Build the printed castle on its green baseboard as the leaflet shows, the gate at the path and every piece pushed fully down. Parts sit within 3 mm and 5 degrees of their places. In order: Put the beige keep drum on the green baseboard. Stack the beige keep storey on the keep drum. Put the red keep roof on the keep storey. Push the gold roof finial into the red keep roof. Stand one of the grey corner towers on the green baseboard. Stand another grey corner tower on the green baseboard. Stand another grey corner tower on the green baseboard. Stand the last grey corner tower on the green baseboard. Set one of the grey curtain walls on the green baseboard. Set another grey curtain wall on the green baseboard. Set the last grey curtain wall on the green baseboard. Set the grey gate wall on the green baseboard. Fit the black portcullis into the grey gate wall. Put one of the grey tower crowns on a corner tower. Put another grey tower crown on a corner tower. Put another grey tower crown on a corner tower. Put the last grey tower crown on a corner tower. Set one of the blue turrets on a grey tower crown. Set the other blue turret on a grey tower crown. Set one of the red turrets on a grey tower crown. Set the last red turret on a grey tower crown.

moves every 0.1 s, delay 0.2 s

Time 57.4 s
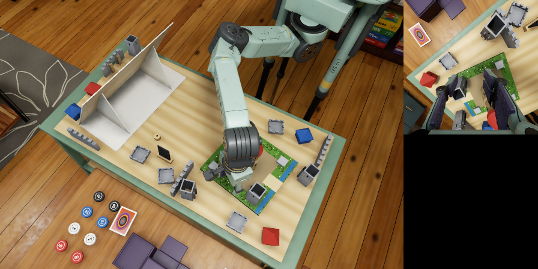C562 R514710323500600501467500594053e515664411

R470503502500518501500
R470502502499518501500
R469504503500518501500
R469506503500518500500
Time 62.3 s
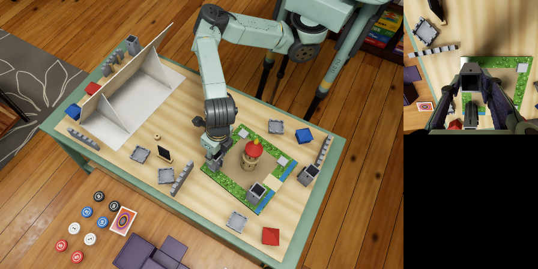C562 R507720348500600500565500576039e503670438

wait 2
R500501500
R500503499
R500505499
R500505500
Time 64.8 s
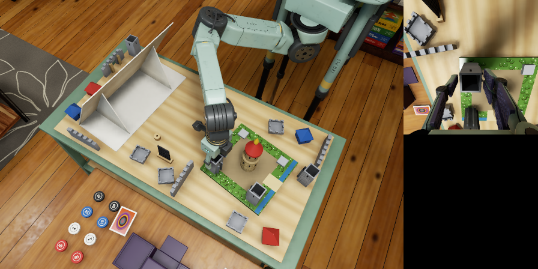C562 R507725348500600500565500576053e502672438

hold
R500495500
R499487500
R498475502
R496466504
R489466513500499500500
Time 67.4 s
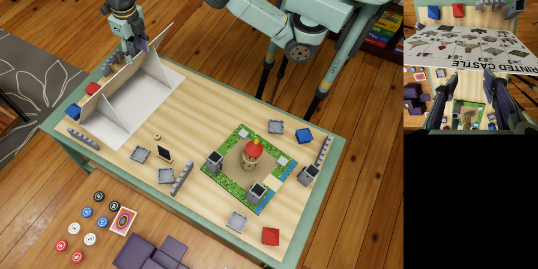C562 R442675418500600499552500586053e510655461

R482524536500498501500e497510522
R485532534500498500500e497514528
R487536534
R489538536500498500500
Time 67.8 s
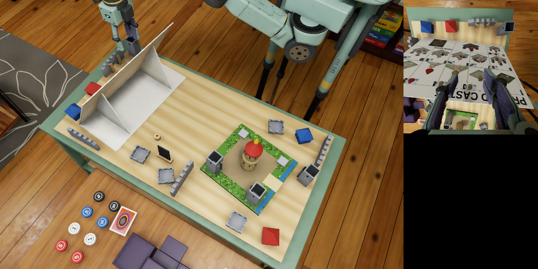C562 R433683435500600499548501588053e509659469

R491537536
R492537536500498501500
R494537536
R496535534500498500500
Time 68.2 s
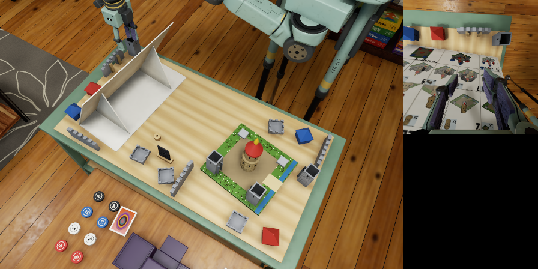C562 R429699451500600499546500589053e509667483

R497531531
R498522522
R500512512
R500506506501499500500
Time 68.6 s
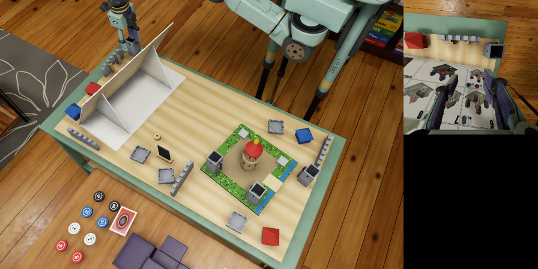C562 R427714465500600499544501590053e511673493

hold
R500501501500500500500
hold
hold
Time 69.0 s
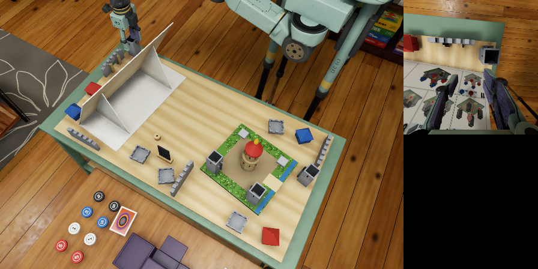C562 R427716467500600500543500590053e511674494

hold
B498497500
B492490500
B484481500
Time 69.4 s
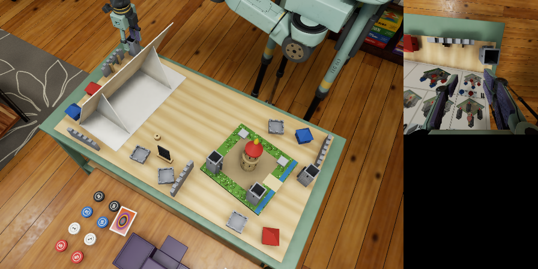C562 R427716468500600500543500590053e511674494

B480475500
B480474500
B484480500
B492490500
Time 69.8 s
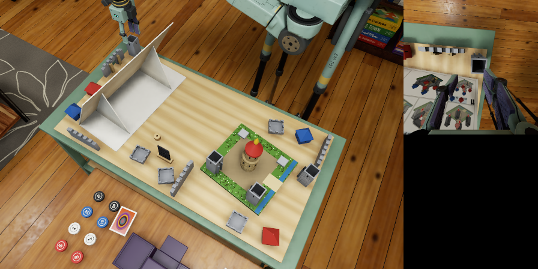C562 R424716480500600500543500590053e508674506

hold
hold
hold
hold
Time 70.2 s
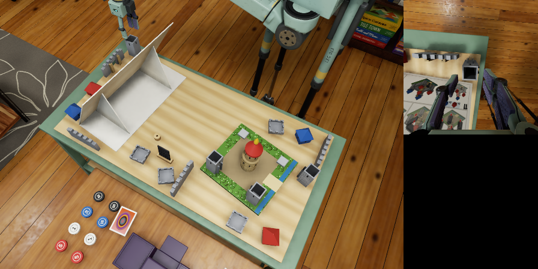C562 R423716483500600500543500590053e507674509

hold
hold
R500505500
R500509500
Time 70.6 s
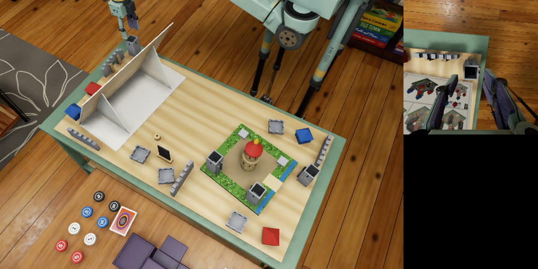C562 R423716483500600500543500590053e507674509

R500511500
R500509500
R500506500
hold
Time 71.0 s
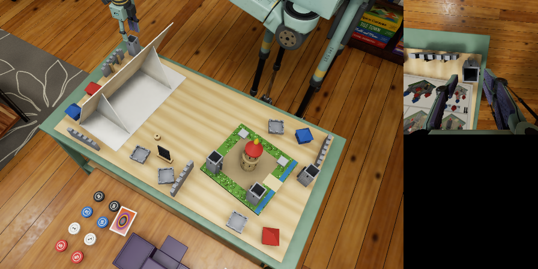C562 R423720483500600500543500590053e507676511

R500501500
hold
hold
hold
R499503500500501500500
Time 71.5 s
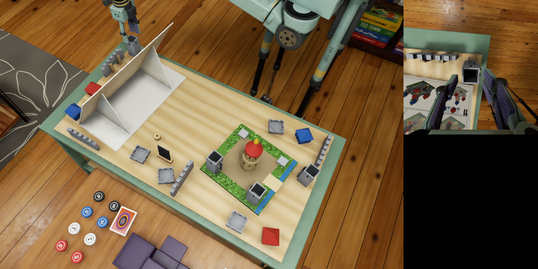C562 R423721483500600500543500590053e507676511

R499507500500503500500
R500513499
R500516500500501500500
R500515500
R500510500
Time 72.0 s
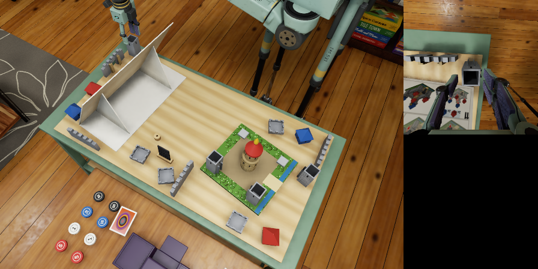C562 R423725483500600500546500589053e507679512

hold
R500501501
R500500500500500500475
hold
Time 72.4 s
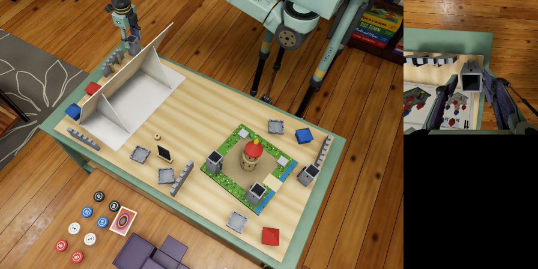C562 R423729483500600500546500589053e507680513

R500500500
hold
hold
hold
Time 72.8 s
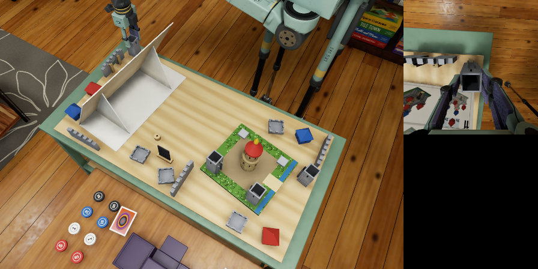C562 R423729483500600500546500589040e507680513

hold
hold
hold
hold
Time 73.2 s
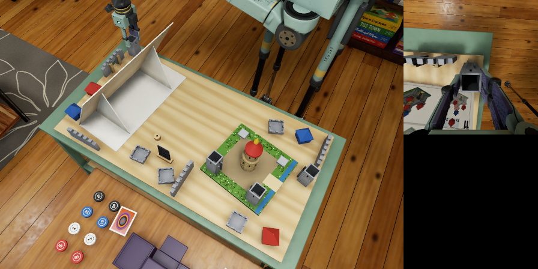C562 R423729483500600500546500589039e507680513

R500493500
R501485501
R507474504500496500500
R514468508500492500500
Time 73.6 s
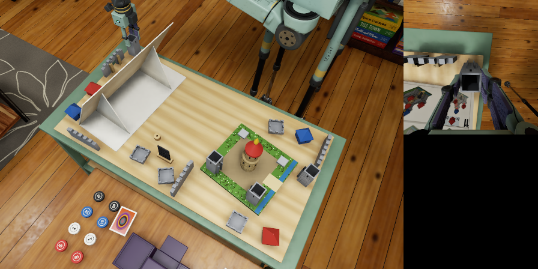C562 R423726483500600500546500589039e508678512

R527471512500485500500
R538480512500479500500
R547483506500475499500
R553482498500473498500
